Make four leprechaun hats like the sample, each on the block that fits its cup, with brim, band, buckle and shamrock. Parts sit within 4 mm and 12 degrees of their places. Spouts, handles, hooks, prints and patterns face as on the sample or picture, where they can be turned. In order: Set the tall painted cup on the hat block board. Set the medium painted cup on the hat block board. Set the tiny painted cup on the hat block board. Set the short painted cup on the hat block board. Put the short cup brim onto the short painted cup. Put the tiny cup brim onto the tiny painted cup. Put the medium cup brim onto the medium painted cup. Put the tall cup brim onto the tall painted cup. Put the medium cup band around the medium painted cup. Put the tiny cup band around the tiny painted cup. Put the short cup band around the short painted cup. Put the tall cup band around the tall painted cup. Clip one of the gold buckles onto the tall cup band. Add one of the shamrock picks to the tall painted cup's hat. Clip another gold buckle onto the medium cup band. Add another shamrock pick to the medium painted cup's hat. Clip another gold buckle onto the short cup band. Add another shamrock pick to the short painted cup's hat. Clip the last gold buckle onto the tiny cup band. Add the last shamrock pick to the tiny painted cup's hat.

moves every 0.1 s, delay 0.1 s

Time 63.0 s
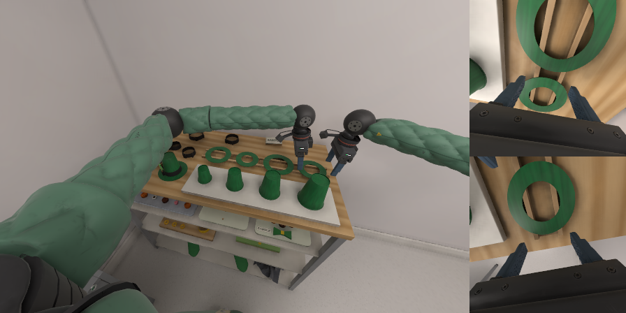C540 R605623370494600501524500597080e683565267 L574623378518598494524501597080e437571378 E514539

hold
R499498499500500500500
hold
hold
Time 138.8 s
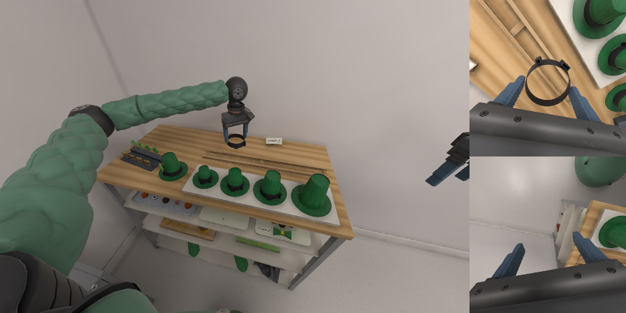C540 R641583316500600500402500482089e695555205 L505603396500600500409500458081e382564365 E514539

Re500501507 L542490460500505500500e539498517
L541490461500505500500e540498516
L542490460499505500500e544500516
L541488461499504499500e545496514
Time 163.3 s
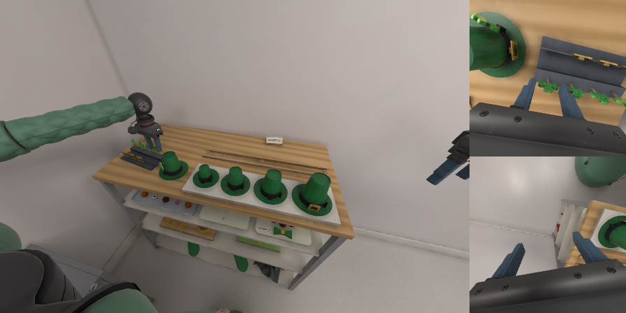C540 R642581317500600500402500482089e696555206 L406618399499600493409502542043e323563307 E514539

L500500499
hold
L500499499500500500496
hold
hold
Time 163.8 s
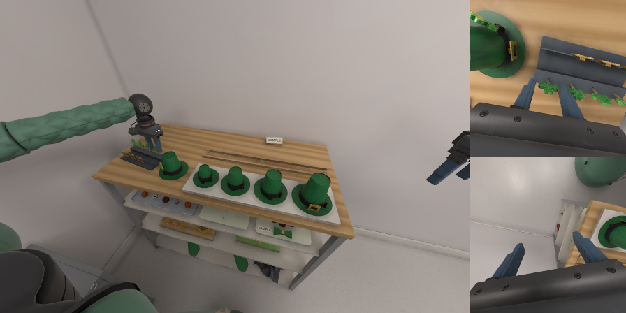C540 R642581317500600500402500482089e696555206 L406619399499600493409502542043e323563308 E514539

L500498499500500500496
hold
L500498499500500500496
hold
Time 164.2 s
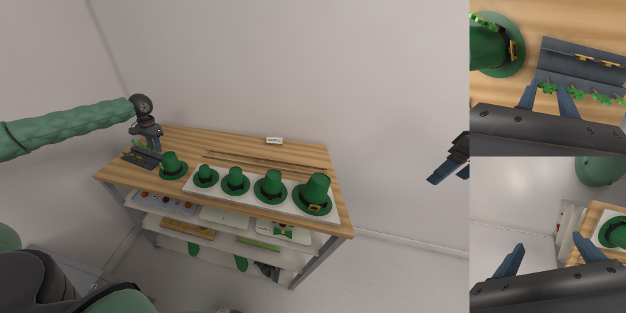C540 R642581317500600500402500482089e696555206 L407619399499600493409502542036e324563308 E514539

hold
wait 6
L500492499
L500484499
L501473499
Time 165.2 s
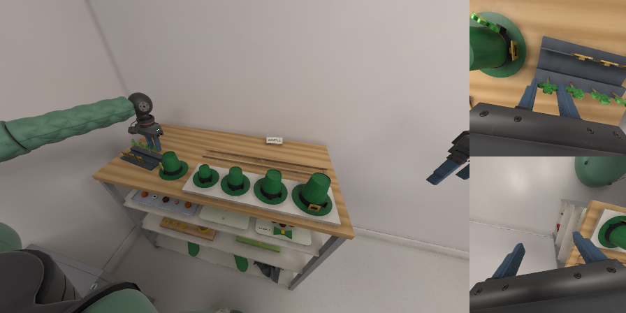C540 R642581317500600500402500482089e696555206 L407618399499600493409502542035e324563308 E514539

L504464497500499500500
L513455494500498500500
L523454490500496500500
L535460485501493500500
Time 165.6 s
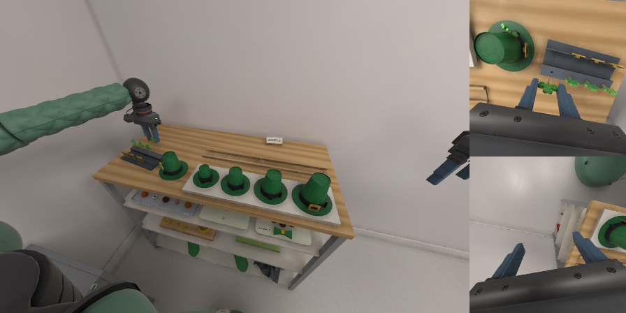C540 R642581317500600500402500482089e696555206 L410602398499600493408502540035e324561309 E514539

L544471481501492500500e514496524
L549483478500491500500e516496527
L552490477500490500500e520500530
L553495477500490500500e522504532
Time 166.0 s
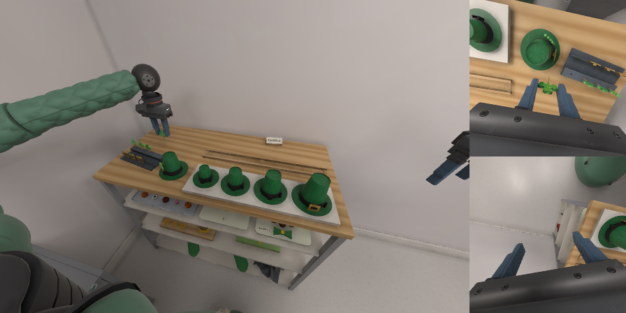C540 R642581317500600500402500482089e696554206 L428592390499600494404501528035e329559317 E514539

L554495477500490499500e524501533
L554495476500490499500
L553495476501490499500
L553495477501490500500
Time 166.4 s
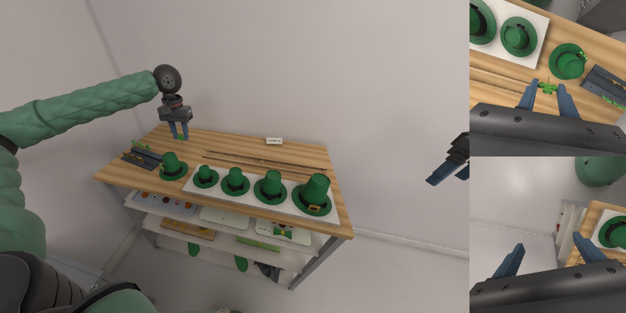C540 R642582317500600500402500482089e696555206 L450591381500600495401501514035e337561329 E514539

L554495477500490500500
Re500500505 L552495477500490499500e537499537
L553495476500490499500e541497537
L552495477501490500500e544497537
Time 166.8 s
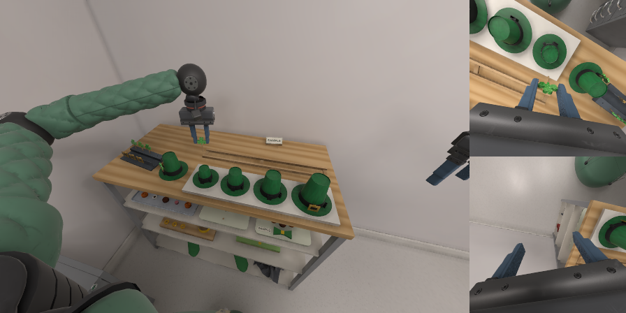C540 R642582317500600500402500482089e695554206 L473589371501600496400501500035e350560343 E514539

L553495477501490500500e547498537
L552496477500489499500e548499534
L551496477500490499500e550498532
L552494477500490500500
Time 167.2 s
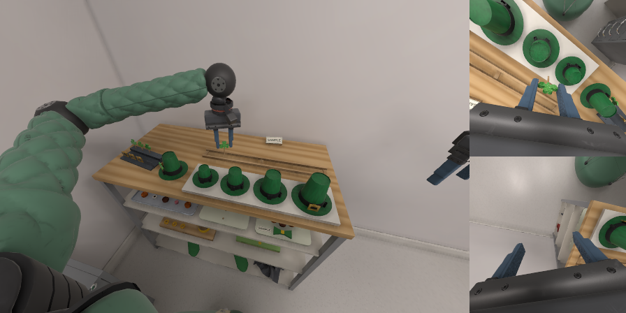C540 R641581316500600500402500482089e695554206 L495587362501600497401501484035e369558358 E514539

L552495477501490500500
L552495477501490499500
L553495476501490499500
L551495477500490500500
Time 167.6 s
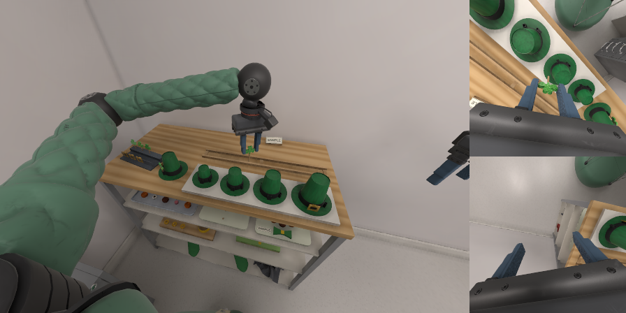C540 R641582316500600500402500482089e695554206 L514586353501600498404500472035e391556369 E514539

L551495477500490500500e561490517
L552495477500490500500e561491515
L553494477501490499500e562493512
L553494477501490499500e563494509
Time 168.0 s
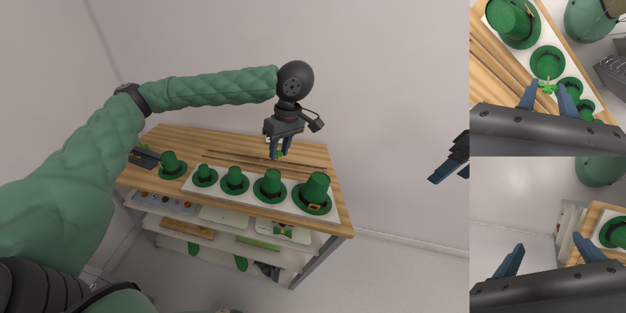C540 R641581316500600500402500482089e694554206 L539584343500600498410500457035e416551377 E514539

L552496476501490500500e565492505
L552495477500489500500
L552495477500490500500
L546499479500491499500
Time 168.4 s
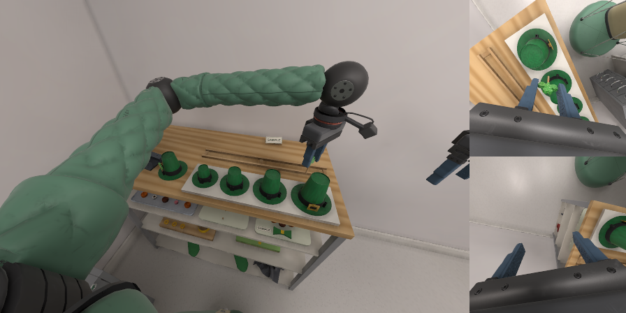C540 R641581316500600500402500482089e694554206 L561582333500600499417500444035e442547379 E514539

L538506482501493499500
L529520486501494499500
L522534489500495500500
L514544493500497500500
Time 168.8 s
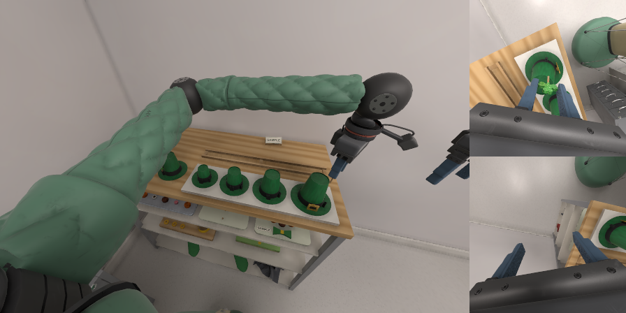C540 R640581317500600500402500482089e694554207 L576588327500600500423500436035e460547378 E514539

L508547496
L502536498
L499524499
L499510499500499499500
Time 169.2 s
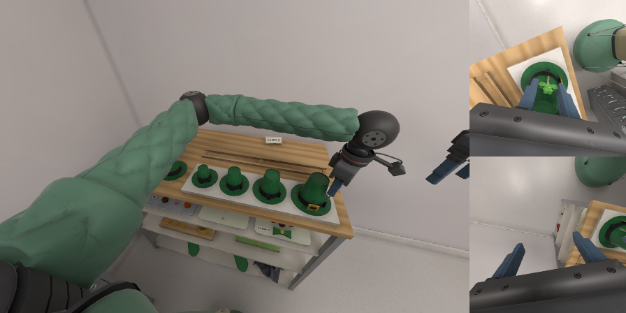C540 R640581316500600500402500482089e694554206 L579605325500600500425500434035e465557377 E514539

L499502499
L499498499500500500500
hold
L499499499
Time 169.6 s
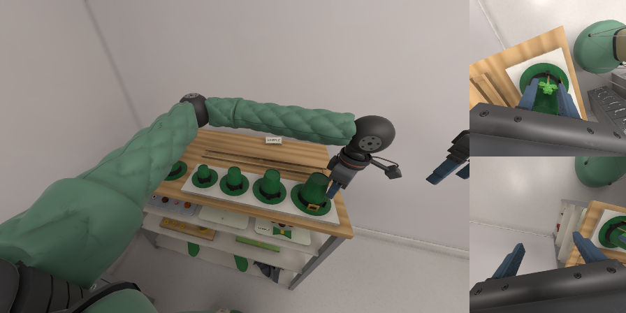C540 R640581316500600500402500482089e694554206 L580607325500600500425500434035e465559377 E514539

L498503500501500499500
L498507500502500498500e500501500
Re501504504 L498510500e500504500
L498511500
